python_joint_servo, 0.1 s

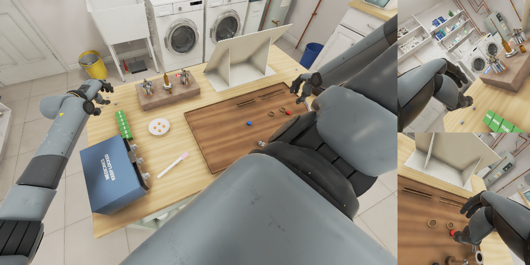R joints 14 138 -85 117 123 10 16, 221 -691 153, 2 1 -100, 74 -67 1, 45, tips 17 16 124, 26 78 124, 6 78 124, -13 40 67. L joints 51 14 -42 65 48 -29 -5, 744 -79 148, 33 -33 -89, -62 63 -47, 32, tips 17 -23 124, 26 -71 125, 6 -71 124, -15 -71 121. Torso joints 773. Base. Head -40 57. Camera 104 -46 635, 42 -36 -83, -65 -76 0
right.servo_j([0.246, 2.407, -1.478, 2.047, 2.149, 0.179, 0.271])
right.gripper.move(0.045)
right.move_thumb(0.017, 0.016, 0.124)
right.move_index(0.026, 0.078, 0.124)
right.move_middle(0.006, 0.078, 0.124)
right.move_ring(-0.013, 0.040, 0.067)
left.servo_j([0.884, 0.246, -0.739, 1.128, 0.844, -0.510, -0.090])
left.gripper.move(0.032)
left.move_thumb(0.017, -0.023, 0.124)
left.move_index(0.026, -0.071, 0.125)
left.move_middle(0.006, -0.071, 0.124)
left.move_ring(-0.015, -0.071, 0.121)
torso.move(0.773)
base.move(0.000, 0.000, 0.000)
head.move(-0.703, 0.987)

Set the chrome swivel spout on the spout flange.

right.servo_j([0.268, 2.385, -1.583, 1.973, 2.137, 0.186, 0.357])
left.servo_j([0.884, 0.245, -0.739, 1.127, 0.842, -0.510, -0.089])
left.move_thumb(0.017, -0.022, 0.124)
left.move_middle(0.006, -0.070, 0.125)
